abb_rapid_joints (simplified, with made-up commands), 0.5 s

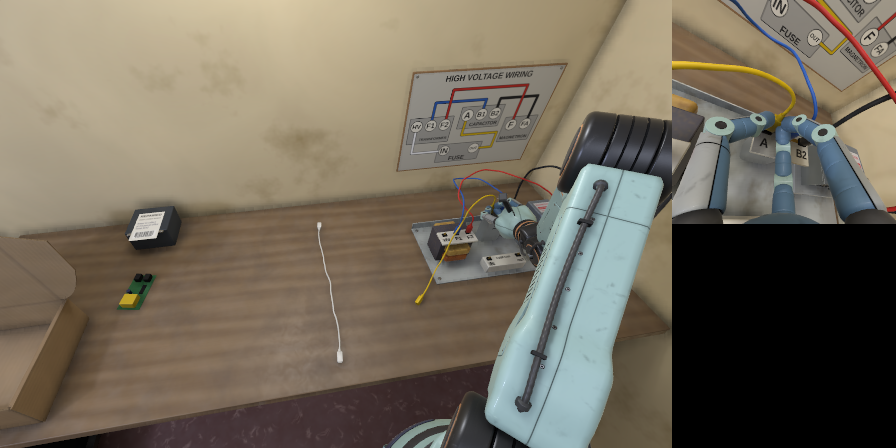R joints 69 50 105 137 55 -75, 337 -587 138, 77 -53 -37, -53 -84 11, 4, tips 0 -20 144, 4 2 145, -5 2 147. Torso joints 289. Base. Head -33 45. Camera 38 168 742, 59 -39 -71, -55 -83 0
MoveAbsJ [68.7,49.8,105.3,136.7,54.8,-75.0], v10, fine, tool0;
g_MoveTo 3.6;
Set_thumb [0.0,-19.9,144.2];
Set_index [3.6,2.1,145.5];
Set_middle [-5.1,1.7,146.6];
Set_torso [288.8];
Set_base [0.0,0.0,0.0];
Set_head [-33.5,45.2];

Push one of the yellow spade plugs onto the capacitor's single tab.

MoveAbsJ [68.4,51.1,104.3,137.0,53.9,-75.5], v20, fine, tool0;
g_MoveTo 50.9;
Set_thumb [0.0,14.7,120.5];
Set_index [-36.7,-21.2,93.5];
Set_middle [38.1,-21.7,91.8];
Set_head [-33.4,45.2];
